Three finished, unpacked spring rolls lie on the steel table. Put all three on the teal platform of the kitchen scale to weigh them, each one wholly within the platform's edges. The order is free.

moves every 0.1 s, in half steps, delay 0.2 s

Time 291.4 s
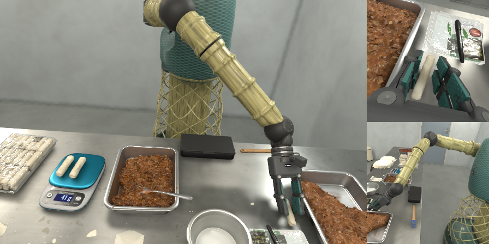C532 R591642365511569428401512496030e501532457

hold
hold
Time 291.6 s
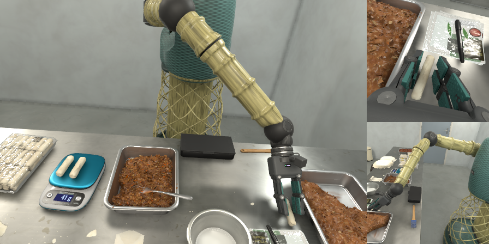C532 R591642365511569428401512496030e501532457

R500500502500500500497
hold
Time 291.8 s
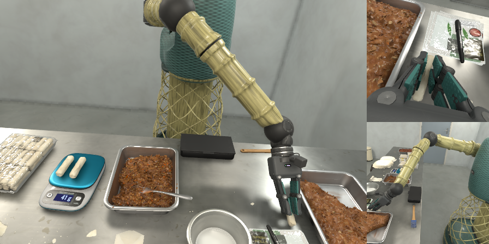C532 R591642365511569428401512496014e501533457

hold
hold
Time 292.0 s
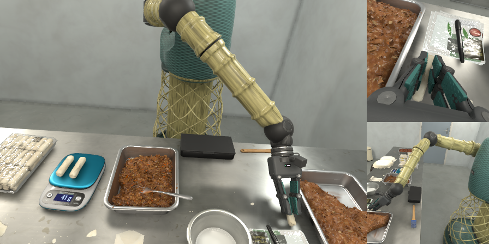C532 R591642365511569428401512496013e501532457

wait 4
R498482500
R492462502
R484438503
